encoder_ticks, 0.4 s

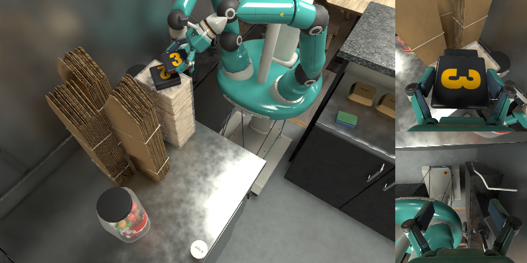R joints -1 -5 119 -22 68 10, 340 -280 191, 0 0 -100, 0 -100 0, 96. L joints -50 27 73 -31 44 -158, 519 -154 423, 67 -46 -59, -57 -82 -1, 89. Torso joints 573. Camera 1017 329 1049, -42 -34 -84, -58 81 -3
2037,1988,3404,1801,2821,2157,96,1483,2351,2883,1695,2546,252,89,573

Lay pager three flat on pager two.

2035,1986,3406,1801,2821,2158,96,1505,2435,2789,1723,2545,219,79,573
